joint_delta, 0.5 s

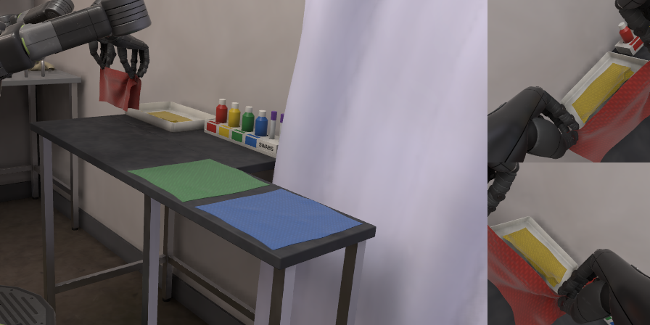R joints 125 38 -102 119 63 -70 77, 515 -81 186, 20 0 -98, 96 21 20, 0, tips 15 36 124, 22 49 125, 4 50 125, -13 47 122, -27 49 109. L joints 98 41 -71 121 54 -88 62, 513 105 186, 20 1 -98, -96 21 -19, 0, tips 15 -41 123, 22 -54 126, 4 -55 124, -13 -48 122, -28 -49 109. Torso joints 193. Base. Camera -402 -1633 445, 64 71 -28, 76 -65 7

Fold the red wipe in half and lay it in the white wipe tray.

R454475481391393574472500t502515495i498492497m500497498r500501500l500500500 L472469480387390604447501t501488495i498512496m500501499r500499500l500500500 T501 B500500500
